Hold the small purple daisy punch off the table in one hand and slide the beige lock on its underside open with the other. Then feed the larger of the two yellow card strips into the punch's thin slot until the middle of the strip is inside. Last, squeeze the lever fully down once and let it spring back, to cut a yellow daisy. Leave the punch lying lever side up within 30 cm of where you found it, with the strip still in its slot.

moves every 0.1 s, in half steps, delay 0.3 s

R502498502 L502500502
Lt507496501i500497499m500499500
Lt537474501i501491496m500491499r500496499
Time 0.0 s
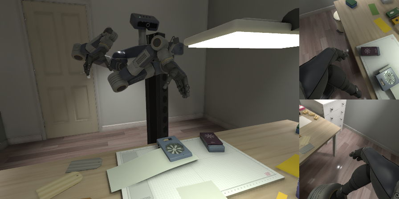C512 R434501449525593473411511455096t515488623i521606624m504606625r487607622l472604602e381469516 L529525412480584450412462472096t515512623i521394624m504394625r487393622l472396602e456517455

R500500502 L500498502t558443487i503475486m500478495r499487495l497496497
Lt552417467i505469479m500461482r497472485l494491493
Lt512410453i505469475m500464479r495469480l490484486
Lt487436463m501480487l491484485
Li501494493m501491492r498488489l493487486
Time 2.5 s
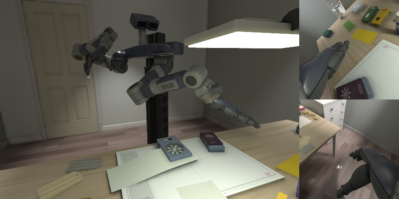C512 R434501449525593473411511455096t515488623i521606624m504606625r487607622l472604602e381469516 L570560371503600496400503499030t555396574i527357597m504347602r483355598l461379588e487529428

L544526462511510487500e556498485
L531514475507508491500
L517506488503504494500
hold
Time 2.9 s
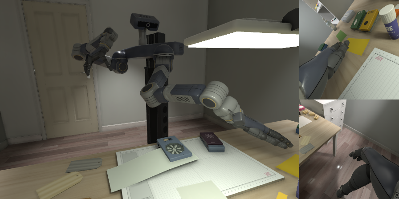C512 R434501449525593473411511455096t515488623i521606624m504606625r487607622l472604602e381469516 L584571359515599509402513512030t555396574i527357597m504347602r483355598l461379588e504530421

hold
L500496502
hold
Rt500505501i500496501m500495500r500495500l500497502 L500500502
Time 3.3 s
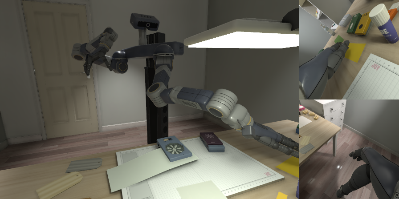C512 R434501449525593473411511455096t515488623i521606624m504606625r487607622l472604602e381469516 L589573355519597512403517516030t555396574i527357597m504347602r483355598l461379588e510530420

R502500498500502498500t500512501i500488501m500488500r500488500l500491505 L500508500500500498500
R505502494501502494500i500488501m500488500r500488500 L500518500502500498500
R507506489501504488500t500511500i500489500m500489500r500489500l501491504 L502532500504500496500
R512508483502506484500t500512501i500495501m500497500r500495500 L502540498506500497500
R514510479502506480500t500503500i500497500m500497500r500497500l500498501 L500538498
R516510475502506478500t500512500i500495500m500496500l500499501 L502528502502498498500
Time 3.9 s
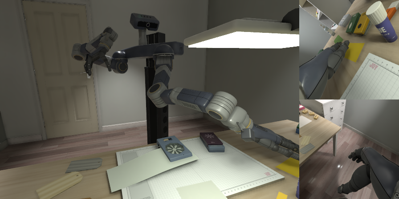C512 R434501448527593473411513456082t515498624i521595626m504596625r488596622l472597606e381470515 L589576355520597513403518516030t555396574i527357597m504347602r483355598l461379588e511530420

R516512475502508478500t500497499i500500499m500498500r500499500 L500518504
R516512475502508478500t500497500m500499500 L500510504500502500500
R517512474502508478500 L497506510500504502500
R517512474504508478500 L496504518500508504500i501503503
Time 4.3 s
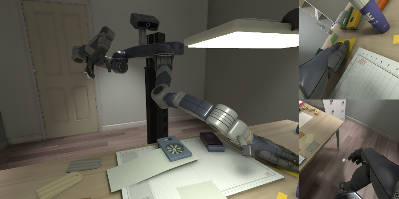C512 R438503442540588474412529462064t515509625i521588626m504590625r488591622l472592608e382476510 L590584354523596517403520516030t555396574i526355595m504346602r483355598l461379588e515532420

R517512474504508478500e505520486 L495504530500514504500i501503504m500502502
R517510474502508478500e505518488 L494504542500520502500i500504505
R516510475502508476500 L495504554502528502500i500505506m500503503e442534540
R516512475502508476500 L496504564502532504500i500505506m500503504l499498497
